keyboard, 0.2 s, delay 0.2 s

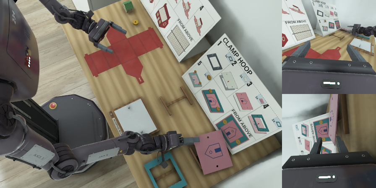R 248 1083 196, 98 18 10, -18 98 -2, 42. L -85 1021 638, 87 8 -48, -48 -3 -88, 110. Base. Camera 1134, 2 94 35, 100 -2 0

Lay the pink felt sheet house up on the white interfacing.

R> d2 w1
